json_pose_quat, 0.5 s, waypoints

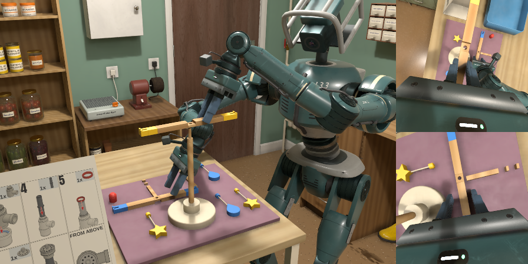R 577 -163 49, 48 -15 -87, -31 -95 0, 42. L 558 -30 312, 47 -14 -87, -30 -96 0, 19. Base. Camera 1216 650 639, -63 -68 -36, -73 69 -1
{"right": {"position": [0.577, -0.163, 0.049], "rotation": [0.041, 0.954, -0.150, 0.256], "gripper": 0.042}, "left": {"position": [0.558, -0.030, 0.312], "rotation": [0.038, 0.957, -0.145, 0.250], "gripper": 0.019}, "base": [0.000, 0.000, 0.000]}

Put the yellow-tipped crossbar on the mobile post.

{"right": {"position": [0.583, -0.166, 0.030], "rotation": [0.040, 0.954, -0.150, 0.257]}, "left": {"position": [0.556, -0.036, 0.296], "rotation": [0.038, 0.956, -0.145, 0.251], "gripper": 0.000}}
